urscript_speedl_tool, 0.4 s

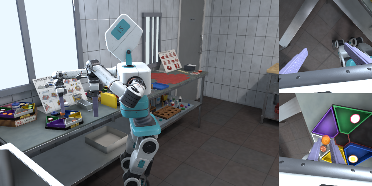R -553 658 1534, 12 96 -25, -38 28 88, 29. L -251 520 1228, 0 100 0, -16 0 99, 128. Base. Camera 1626, 0 32 95, 100 0 0

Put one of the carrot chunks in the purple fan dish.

speedl(in_tool([0.052, -0.055, 0.073, 0.03, -0.04, -0.18]), a=5) # right
rq_move(199) # right
speedl(in_tool([0.000, 0.000, 0.000, 0.00, 0.00, 0.00]), a=5) # left
rq_move(0) # left
set_base([0.000, 0.000, 0.000])
